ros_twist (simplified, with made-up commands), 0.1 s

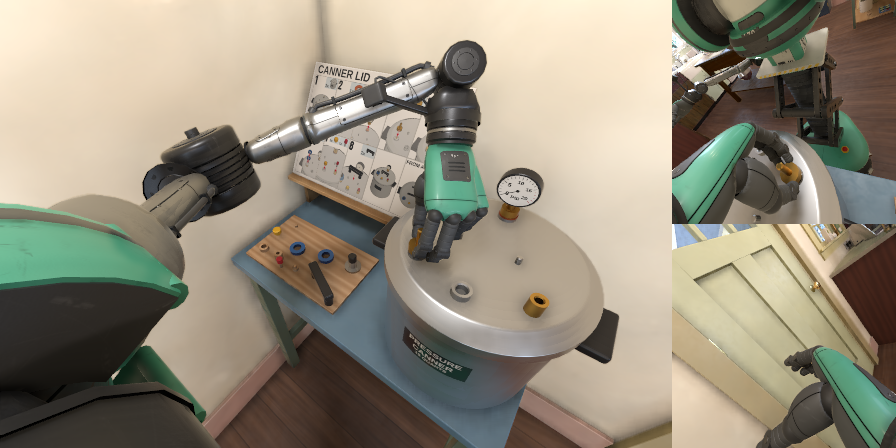R 365 -452 282, 96 22 -16, 23 -97 6, 96, tips 15 -12 123, 21 106 124, 4 106 125, -13 107 122, -28 104 102. L 411 153 287, -9 12 -99, 78 62 0, 21, tips 15 -27 124, 23 -64 125, 6 -63 125, -10 -43 55, -22 -42 50. Base. Head 38 38. Camera 120 53 606, 55 48 -68, 61 -79 -7

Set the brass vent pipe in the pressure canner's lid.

right_twist: {linear: {x: 0.000, y: 0.000, z: 0.000}, angular: {x: 0.00, y: 0.00, z: 0.00}}
right_gripper: {position: 0.096}
right_thumb: {thumb_x: 0.000, thumb_y: 0.000, thumb_z: 0.000}
right_index: {index_x: 0.000, index_y: 0.000, index_z: 0.000}
right_middle: {middle_x: 0.000, middle_y: 0.000, middle_z: 0.000}
right_ring: {ring_x: 0.000, ring_y: 0.000, ring_z: 0.000}
right_little: {little_x: 0.000, little_y: 0.000, little_z: 0.000}
left_twist: {linear: {x: -0.005, y: -0.001, z: 0.000}, angular: {x: 0.02, y: 0.00, z: -1.92}}
left_gripper: {position: 0.007}
left_thumb: {thumb_x: 0.000, thumb_y: 0.000, thumb_z: 0.000}
left_index: {index_x: 0.000, index_y: 0.000, index_z: 0.000}
left_middle: {middle_x: 0.000, middle_y: 0.000, middle_z: 0.000}
left_ring: {ring_x: 0.000, ring_y: 0.000, ring_z: 0.000}
left_little: {little_x: 0.000, little_y: 0.000, little_z: 0.000}
cmd_vel: {linear: {x: 0.000, y: 0.000}, angular: {z: 0.00}}
head: {pan: 0.00, tilt: 0.00}
